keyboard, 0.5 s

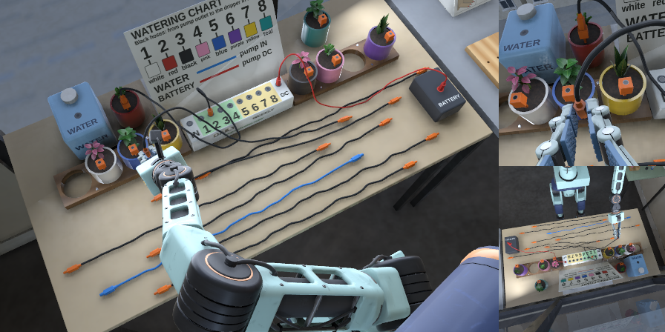R -255 1016 474, -41 71 58, 82 0 58, 13. Base. Camera 1200, -1 92 40, 100 1 0

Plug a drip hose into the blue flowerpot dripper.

> a7 f6 w12 x13
